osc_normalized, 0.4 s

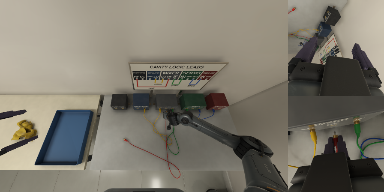R 454 -199 53, 45 0 -89, 0 -100 1, 13. L 277 430 510, 54 -28 -79, 82 40 42, 94. Base. Head 0 64. Camera 222 0 871, 44 0 -90, 0 -100 0

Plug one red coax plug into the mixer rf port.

[0.043, 0.000, 0.013, 0.000, 0.000, 0.007, 1.00, 0.000, 0.000, 0.000, 0.000, 0.000, 0.000, -1.00, 0.000, 0.000, 0.000, 0.000, 0.000]
